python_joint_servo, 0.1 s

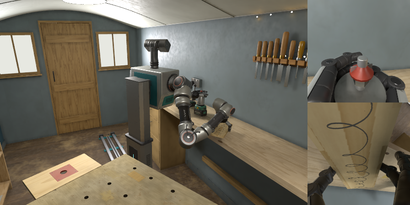R joints -33 27 53 135 -118 96 67, 302 -448 75, 43 12 -90, -26 97 1, 83, tips 0 -54 145, 23 78 145, 0 47 146, -23 86 142. L joints 82 15 -123 108 -27 -73 -149, 603 -89 200, 88 -48 -6, -48 -88 0, 5, tips 0 16 142, 23 -2 143, 0 -7 144, -23 -5 143. Torso joints 836. Base. Camera -982 -1175 720, 63 72 -30, 75 -66 -2
right.servo_j([-0.585, 0.470, 0.916, 2.350, -2.052, 1.673, 1.162])
right.gripper.move(0.083)
right.move_thumb(0.000, -0.054, 0.145)
right.move_index(0.023, 0.078, 0.145)
right.move_middle(0.000, 0.047, 0.146)
right.move_ring(-0.023, 0.086, 0.142)
left.servo_j([1.434, 0.265, -2.152, 1.877, -0.469, -1.267, -2.597])
left.gripper.move(0.005)
left.move_thumb(0.000, 0.016, 0.142)
left.move_index(0.023, -0.002, 0.143)
left.move_middle(0.000, -0.007, 0.144)
left.move_ring(-0.023, -0.005, 0.143)
torso.move(0.836)
base.move(0.000, 0.000, 0.000)

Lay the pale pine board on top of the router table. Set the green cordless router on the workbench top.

right.servo_j([-0.684, 0.410, 1.097, 2.375, -1.978, 1.687, 1.140])
right.gripper.move(0.069)
right.move_thumb(0.000, -0.027, 0.143)
right.move_middle(0.000, 0.008, 0.138)
left.servo_j([1.447, 0.265, -2.145, 1.892, -0.437, -1.262, -2.614])
left.gripper.move(0.000)
left.move_thumb(0.000, 0.005, 0.139)
left.move_middle(0.000, 0.001, 0.142)
left.move_ring(-0.023, 0.001, 0.141)
